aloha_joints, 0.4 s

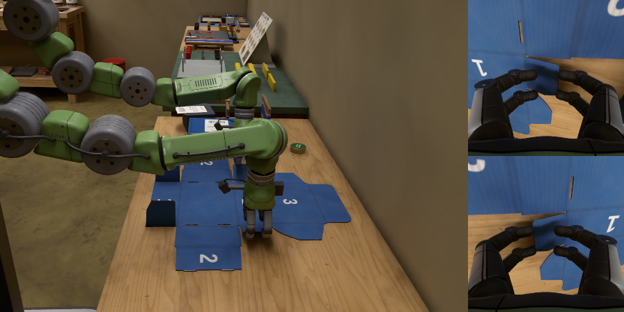R joints -2 31 33 35 150 121 52, 645 -126 32, 0 20 -98, 0 98 20, 28, tips 18 -24 132, 18 20 131, -18 19 131, -18 -24 132. L joints 5 31 33 34 149 123 44, 645 198 33, 1 -20 -98, 0 98 -20, 28, tips 18 24 132, 18 -20 130, -18 -20 130, -18 24 132. Torso joints 669. Base. Camera 516 -962 603, 8 90 -42, 100 -7 4
[0.090, 0.547, 0.579, 0.594, 2.604, 2.140, 0.776, 0.22, 0.018, 0.024, 0.132, 0.018, -0.020, 0.130, -0.018, -0.020, 0.130, -0.018, 0.024, 0.132, -0.037, 0.549, 0.567, 0.608, 2.622, 2.112, 0.914, 0.22, 0.018, -0.024, 0.132, 0.018, 0.020, 0.131, -0.018, 0.019, 0.131, -0.018, -0.024, 0.132, 0.669, 0.000, 0.000, 0.000]

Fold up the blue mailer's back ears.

[0.011, 0.541, 0.642, 0.608, 2.555, 2.237, 0.811, 0.20, 0.018, 0.019, 0.129, 0.018, -0.022, 0.131, -0.018, -0.022, 0.131, -0.018, 0.019, 0.129, -0.116, 0.579, 0.598, 0.605, 2.584, 2.187, 0.959, 0.20, 0.018, -0.019, 0.129, 0.018, 0.022, 0.131, -0.018, 0.022, 0.131, -0.018, -0.020, 0.129, 0.668, 0.000, 0.000, 0.000]
